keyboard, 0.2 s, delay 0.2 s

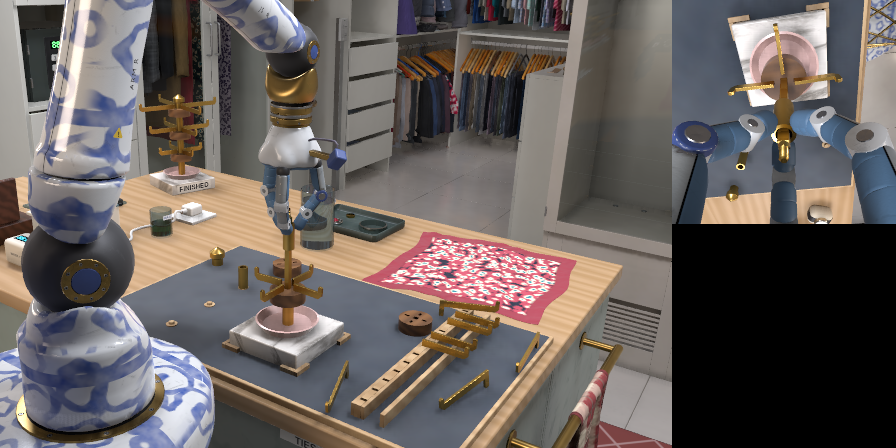R -59 355 1002, -1 100 1, -95 -1 -32, 12, tips 0 -14 146, 12 7 147, -13 7 147. Base. Camera 572, 1 34 94, 100 -3 0

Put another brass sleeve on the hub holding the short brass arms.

> f21 x12
